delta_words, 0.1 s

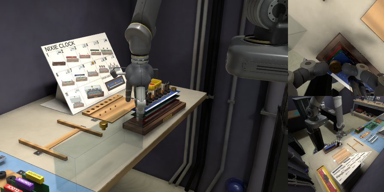R -6 454 1030, 0 100 0, -12 0 99, 23, tips 0 -26 157, 30 106 171, 0 21 159, -30 104 173. Base. Camera 541, 1 36 93, 100 -3 0

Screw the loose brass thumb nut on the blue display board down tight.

R down 1 tipaway 0 open 6t500498500i500500500m500503500r500500500 B500500500
